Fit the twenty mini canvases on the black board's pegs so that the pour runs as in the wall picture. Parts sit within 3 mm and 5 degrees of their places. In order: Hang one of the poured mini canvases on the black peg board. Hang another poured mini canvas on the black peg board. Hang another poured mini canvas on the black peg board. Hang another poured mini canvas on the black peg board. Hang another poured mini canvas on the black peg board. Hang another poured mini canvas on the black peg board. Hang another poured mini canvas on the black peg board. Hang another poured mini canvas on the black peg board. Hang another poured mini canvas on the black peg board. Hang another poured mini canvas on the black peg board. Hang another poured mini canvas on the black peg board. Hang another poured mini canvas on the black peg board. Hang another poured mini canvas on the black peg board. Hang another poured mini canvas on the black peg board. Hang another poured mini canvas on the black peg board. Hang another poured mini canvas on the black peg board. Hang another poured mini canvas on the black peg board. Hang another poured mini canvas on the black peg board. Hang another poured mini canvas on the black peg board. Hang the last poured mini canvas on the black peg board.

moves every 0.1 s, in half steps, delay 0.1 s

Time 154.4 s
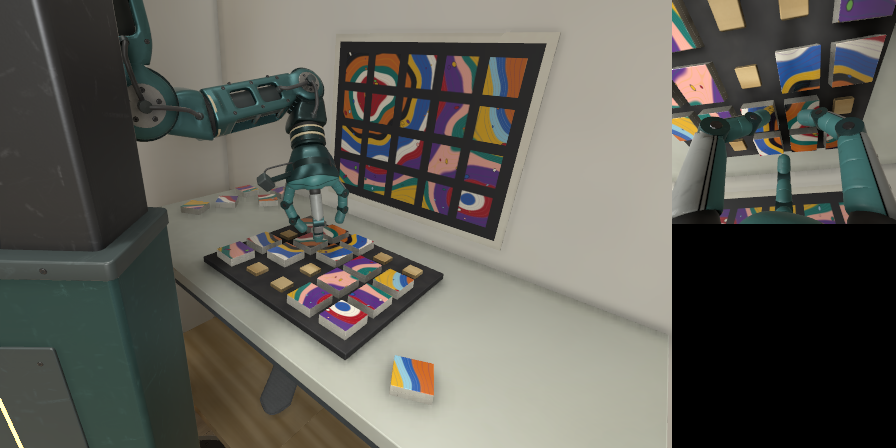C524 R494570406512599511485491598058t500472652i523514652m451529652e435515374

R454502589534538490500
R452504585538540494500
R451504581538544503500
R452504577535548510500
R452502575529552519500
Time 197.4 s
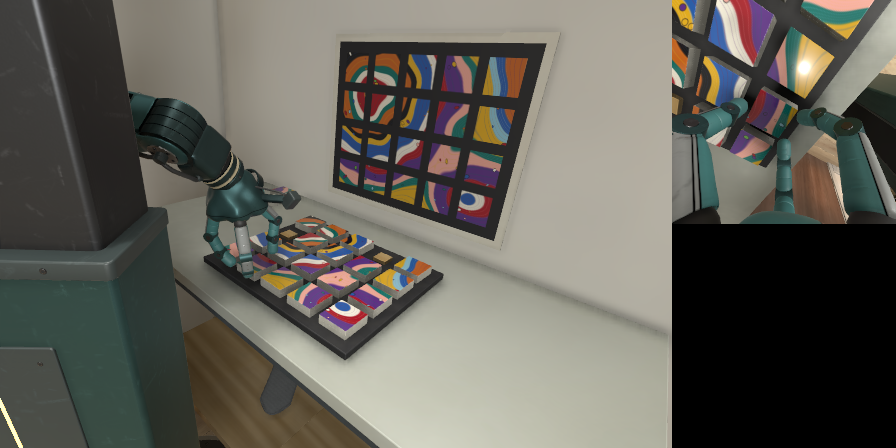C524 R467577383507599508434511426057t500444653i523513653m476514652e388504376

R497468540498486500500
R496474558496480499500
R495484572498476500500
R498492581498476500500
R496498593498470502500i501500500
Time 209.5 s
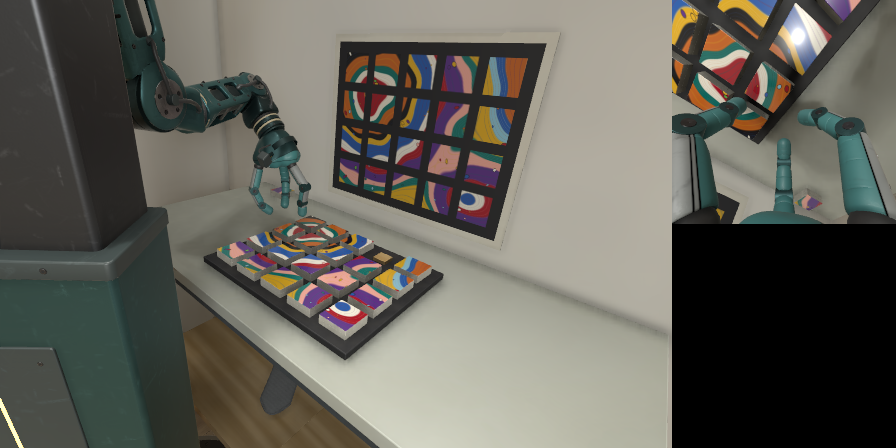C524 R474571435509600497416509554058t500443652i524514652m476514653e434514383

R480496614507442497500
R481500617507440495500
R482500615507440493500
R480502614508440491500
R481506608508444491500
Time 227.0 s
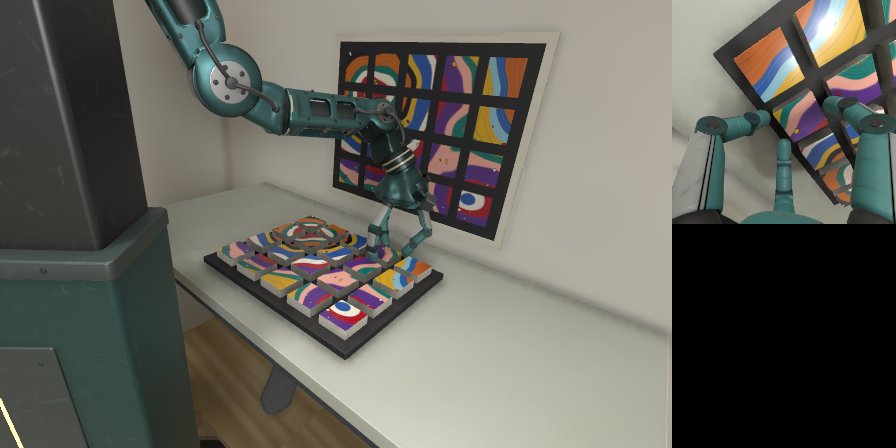C524 R533580406494600493403496523059t500473651i551530652m476514651e461507385

Rt500500501i498499500
Rt500499501i501501501
hold
Rt500499500i502501500
R500498500t500499500
R500488500
R498476500t500499500
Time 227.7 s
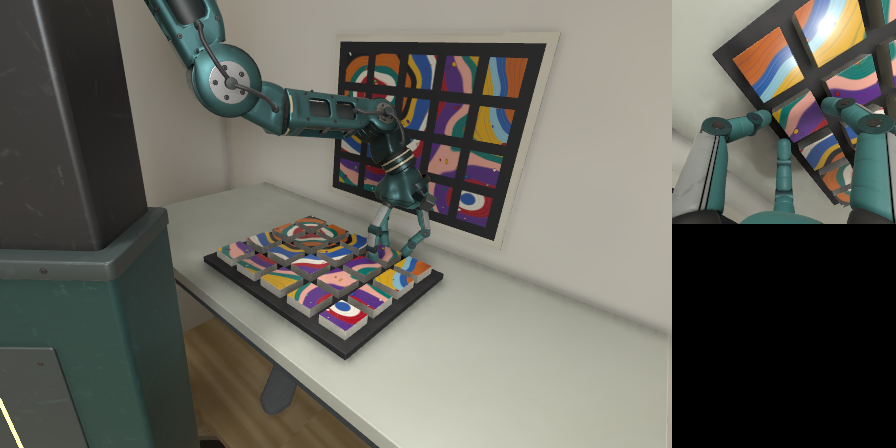C524 R533579406494600493403496523057t500474652i550529653m476514652e461507385

R494468497500502500500
R485462491500508500500
R463456479500520498500
R443454468501532496500
R426458457503540494500
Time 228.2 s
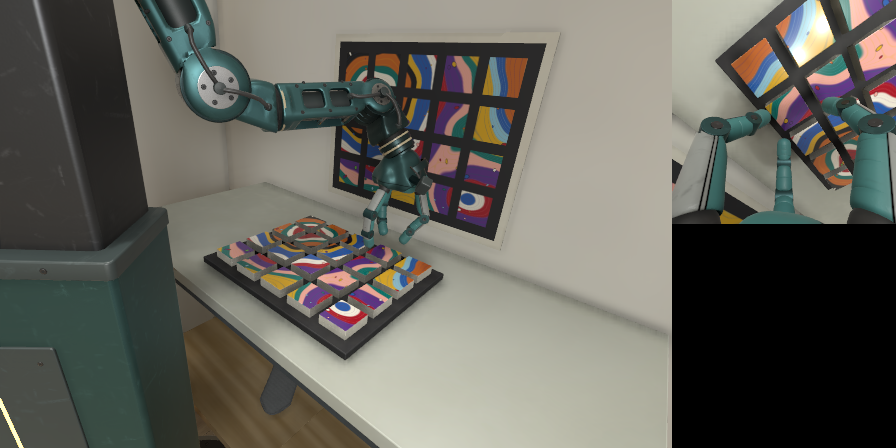C524 R529571404494600493405497530058t500473652i550529652m476514652e456509383

R417462451503546494500
R411468450503548494500
R413470450503548494500
R421474455503544496500
R434478462502538498500
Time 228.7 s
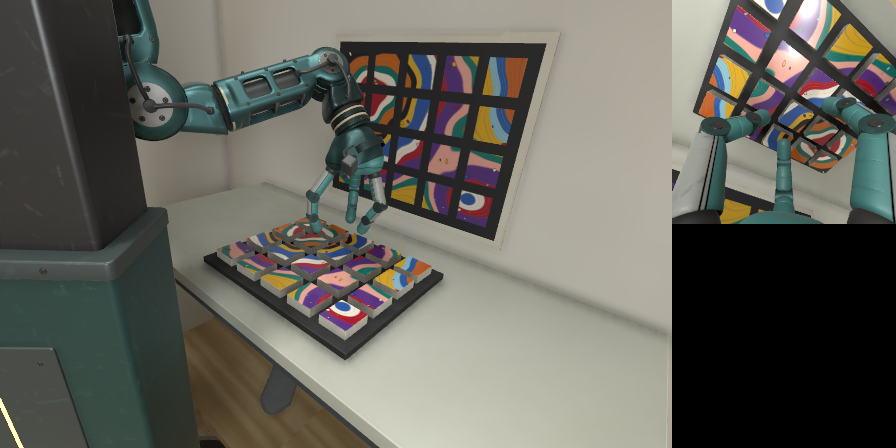C524 R508561392499600498424500565058t500473652i550529652m476514652e438514373

R454484474502526500500
R474492485500516500500
R491498494
R498500498
hold
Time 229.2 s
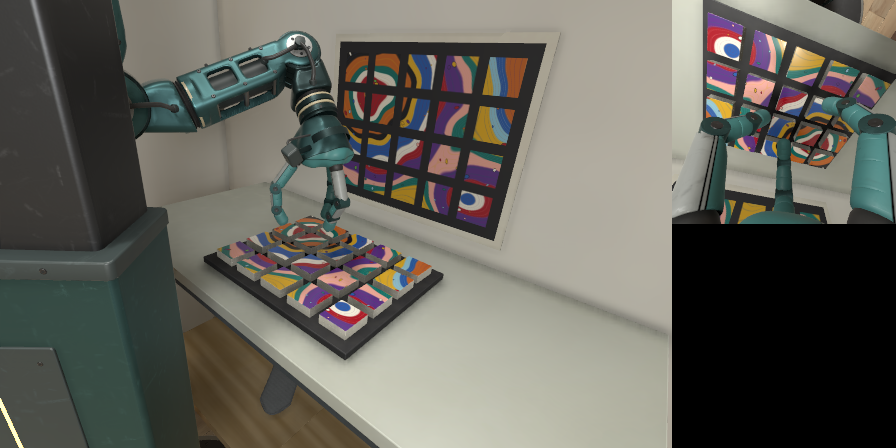C524 R497557386501600500440500580058t500473652i550529652m476514652e430515369

R500500500
Rt500487500i510506500m489507500
Rt500476502i507504501m483510503
Rt500474502i506504501m482510503
Rt500479501i505503501m482510501
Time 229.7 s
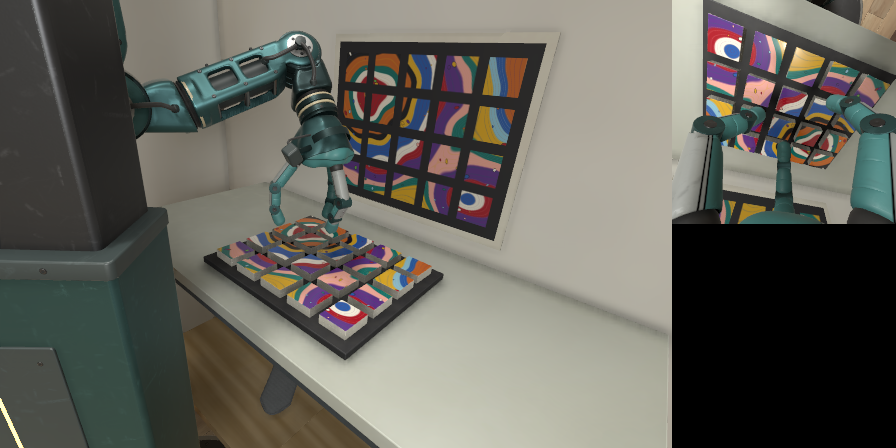C524 R497557386500600500440500580077t500461653i556533653m468518653e430515369

Rt500485500i505503500m482510499
Rt500489500i505503500m482510498
Rt500491500i506503500m487507499
Rt500493500i505503500m491505499
Rt500493500i505503500m494504500
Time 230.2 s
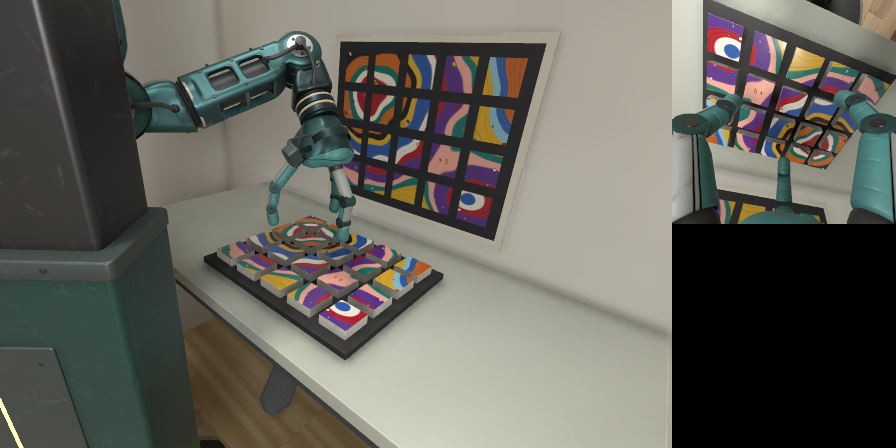C524 R497557386500600500440500580120t500435654i564537654m442533654e430515369

Rt500494500i505503499m494503500
Rt500494500i505503499m495503500
Rt500494500i504503499m495503500
Rt500494499m494503499
Rt500493499m494503499
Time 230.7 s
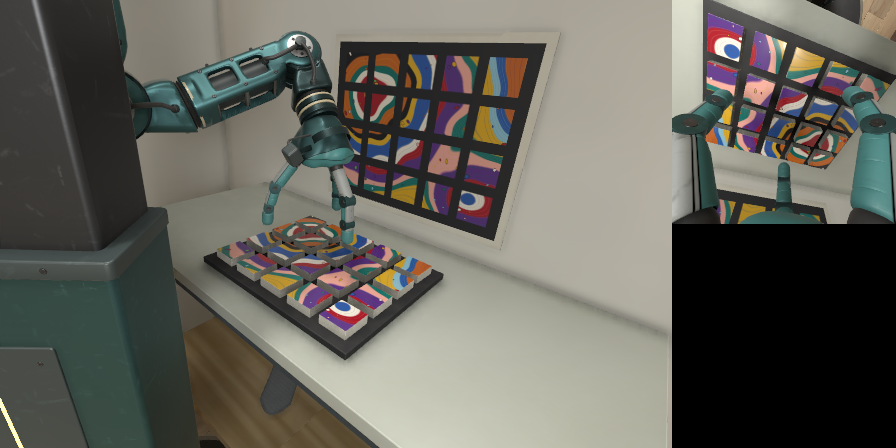C524 R497557386500600500440500580140t500425654i572541653m433539654e430515369

Rt500493498
hold
hold
hold
hold
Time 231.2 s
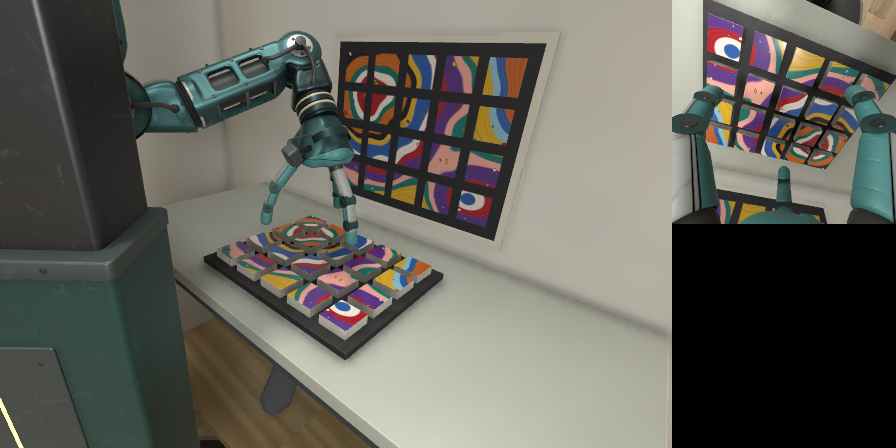C524 R497557386500600500440500580148t500416652i573542652m427542653e430515369

hold
hold
hold
hold
hold
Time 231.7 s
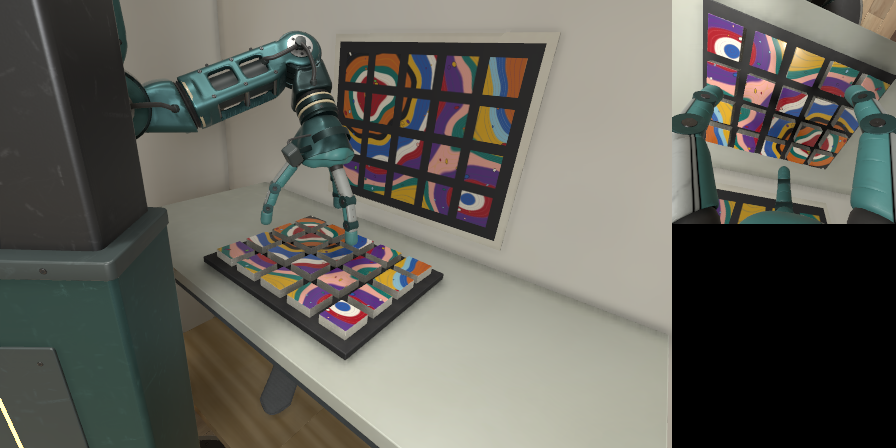C524 R497557386500600500440500580148t500416652i573542652m427542653e430515369

hold
hold
hold
hold
hold
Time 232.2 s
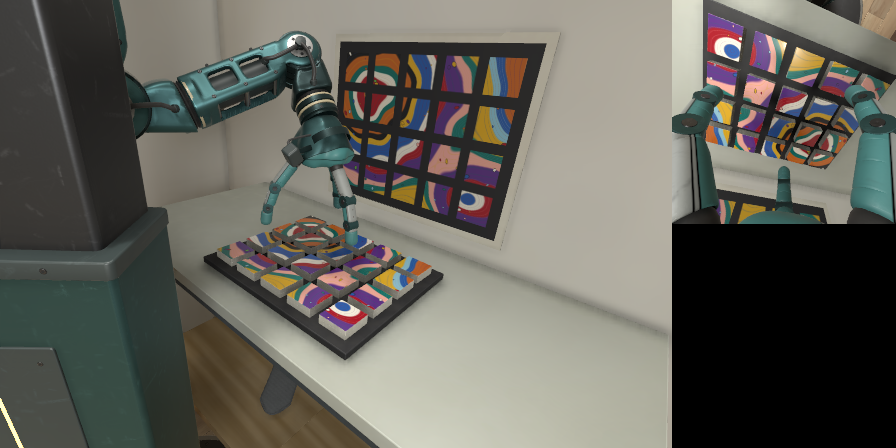C524 R497557386500600500440500580148t500416652i573542652m427542653e430515369

done
